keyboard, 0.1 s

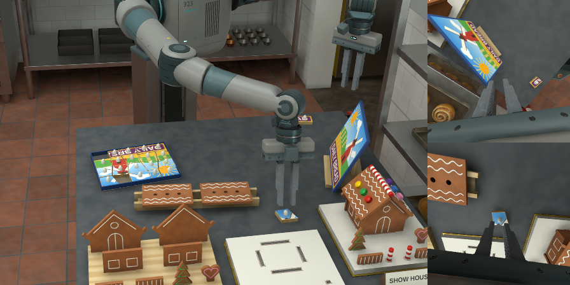R 222 992 1344, 3 97 -26, 99 0 12, 22. L 426 810 1682, 0 100 0, -81 0 58, 22. Base. Camera 1048, 2 52 85, 100 -3 0

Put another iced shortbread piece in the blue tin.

-
